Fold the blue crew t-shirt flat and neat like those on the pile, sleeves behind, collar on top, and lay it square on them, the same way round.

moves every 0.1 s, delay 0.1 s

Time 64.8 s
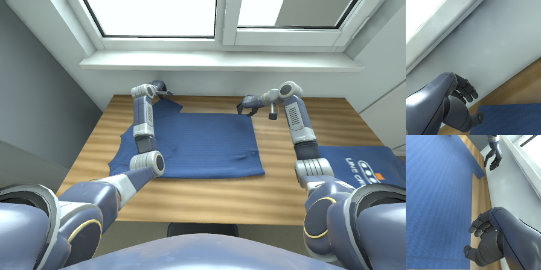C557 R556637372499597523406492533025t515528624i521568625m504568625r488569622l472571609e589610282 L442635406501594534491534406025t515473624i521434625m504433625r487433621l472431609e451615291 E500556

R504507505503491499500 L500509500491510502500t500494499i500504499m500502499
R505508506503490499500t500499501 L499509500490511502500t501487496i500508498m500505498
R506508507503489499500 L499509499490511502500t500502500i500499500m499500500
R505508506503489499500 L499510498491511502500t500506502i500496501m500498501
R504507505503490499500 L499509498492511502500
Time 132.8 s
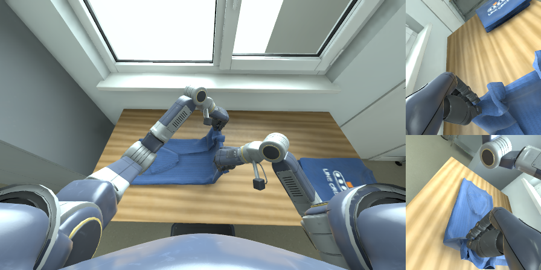C556 R516636295495600500403495522000t513540625i521551626m501551625r487547622l472549609e587626244 L515636347492600500402493482001t516464625i521447626m501448625r488453622l472451609e442612295 E500556

R468494499500499504500 L469495500500503502500
R465493500500499505500 L466494500500503503500
R463492500501499505500 L464492499500503503500
R461491499501499506500 L463492500499503503500
R460491499501499507500 L461492500499503503500
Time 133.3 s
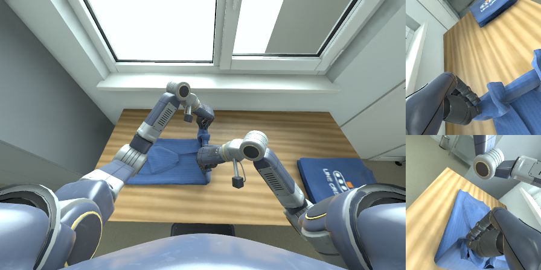C556 R497633296487599500403487520000t513540625i521551626m501551625r487547622l472549609e578629255 L496633348488599501402488487001t516464625i521447626m501448625r488453622l472451609e434612293 E500556

R459495499501498507500 L460495500499503503500
R458499499501498507500 L459500500500503504500
R457506500501498508500 L459506500500502505500
R457512500501497508500 L459512500499502504500
R458516500501497508500 L460516500499502504500
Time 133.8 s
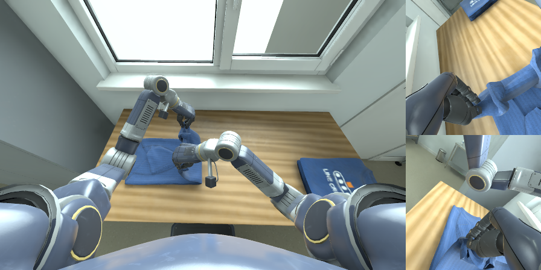C556 R475632296475597500404475516000t513540625i521551626m501551625r487547622l472549609e572629263 L476633348482598500402482492001t516464625i521447626m501448625r488453622l472451609e427613290 E500556

R460519500502497507500 L461518500500502504500e484501491
R463521500502497507500 L464519500500502504500
R466522500502497508500 L468520500499502504500
R469523500502498507500 L471522500499502504500
R472525500502498507500 L473523501500502504500
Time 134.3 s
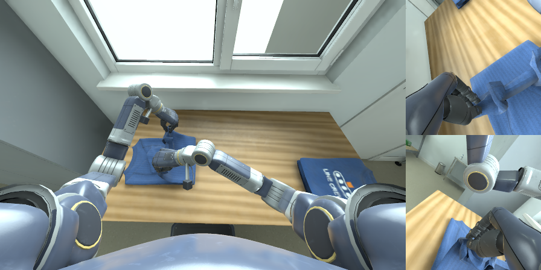C556 R453643296463593500408463510000t513540625i521551626m501551625r487547622l472549609e565629268 L455643349475597500403475496001t516464625i521447626m501449625r488453622l472451609e419614284 E500556

R475525500502498506500 L476523500500501504500
R478524501501499505500 L479522500500501503500
R480522500501499505500 L481521500500501502500
R482520500501499505500 L482519499500501502500
R484518500501499504500 L484516499500501502500
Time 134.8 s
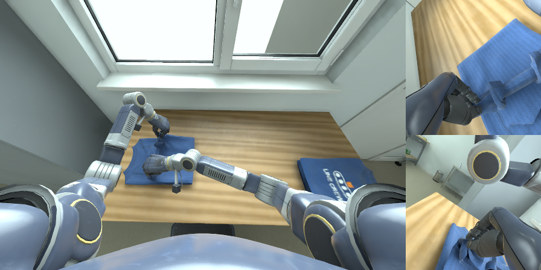C556 R437657296453588500412453506000t513540625i521551626m501551625r487547622l472549609e558627274 L440658349470595500405470499001t516464625i521447626m501449625r488453622l472451609e417616280 E500556

R486516500501500503500 L487514499500501502500
R488513500501500502500 L489512499
R490512499500500502500 L490511499500500502500
R492510499500500502500 L492509499
R494508499e493498503 L493508499
